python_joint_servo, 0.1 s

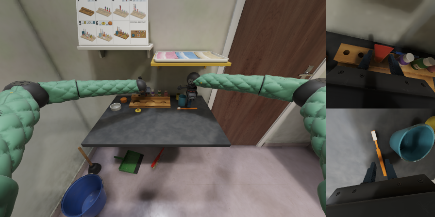R joints 97 41 -101 94 -91 79 -37, 865 -197 51, 10 1 -99, 99 0 10, 26. L joints 94 37 -103 92 43 -56 -106, 1008 156 75, 77 -1 -64, -1 -100 0, 46. Torso joints 534. Base. Head 0 34. Camera 153 0 510, 82 0 -58, 0 -100 0
right.servo_j([1.687, 0.715, -1.764, 1.646, -1.580, 1.374, -0.639])
right.gripper.move(0.026)
left.servo_j([1.643, 0.644, -1.795, 1.614, 0.758, -0.980, -1.842])
left.gripper.move(0.046)
torso.move(0.534)
base.move(0.000, 0.000, 0.000)
head.move(0.000, 0.602)

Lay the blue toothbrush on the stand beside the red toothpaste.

left.servo_j([1.659, 0.666, -1.790, 1.663, 0.763, -1.008, -1.834])
